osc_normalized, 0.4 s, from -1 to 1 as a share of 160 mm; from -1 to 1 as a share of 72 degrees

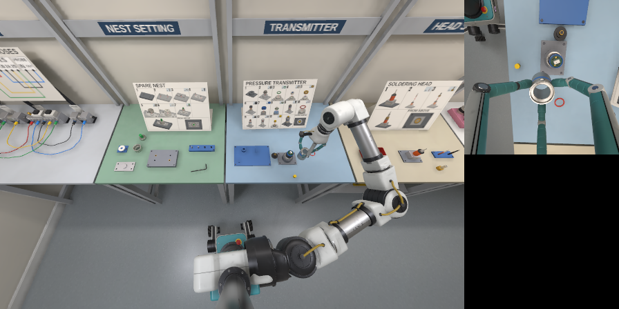R 478 -434 1012, -1 0 -100, 82 -57 -1, 39, tips 0 -26 198, 23 13 200, -22 13 199. Base. Camera 131 -19 1775, 44 -5 -90, -11 -99 -1

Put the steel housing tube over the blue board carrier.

[0.178, 0.191, -0.035, 0.000, -0.006, 0.412, 0.73, 0.000, 0.000, 0.000, 0.000, 0.000, 0.000, 0.000, 0.000, 0.000, 0.000, 0.000, 0.000]
